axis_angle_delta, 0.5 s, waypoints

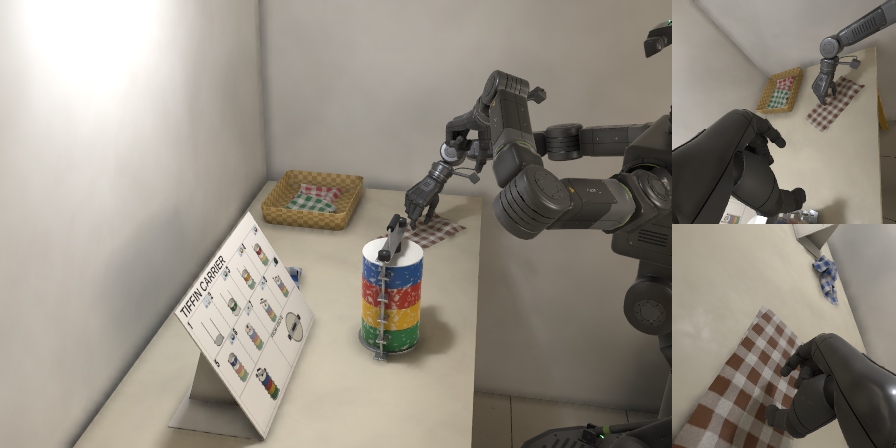R 649 -53 38, 17 -3 -99, 18 98 0, 24, tips 15 19 124, 15 74 125, 6 43 74, -10 40 66, -21 39 60. L 380 224 383, 8 -4 -100, -88 47 -9, 36, tips 15 -11 124, 15 -82 126, 7 -43 74, -10 -40 66, -22 -39 60. Base. Camera -273 1585 954, 54 -72 -44, -80 -60 0

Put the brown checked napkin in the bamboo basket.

right position: 0.2 0.0 -2.6; rotation: -0.94 0.35 0.05 0.6; gripper: 2.5; thumb: 0.0 0.0 0.0; index: 0.0 0.0 0.0; middle: 0.0 0.0 0.0; ring: 0.0 0.0 0.0; little: 0.0 0.1 0.0
left position: 0.0 0.0 0.0; gripper: 3.7; thumb: 0.0 0.0 0.0; index: 0.0 0.0 0.0; middle: 0.0 0.0 0.0; ring: 0.0 0.0 0.0; little: 0.0 0.0 0.0
base: 0.0 0.0 0.0
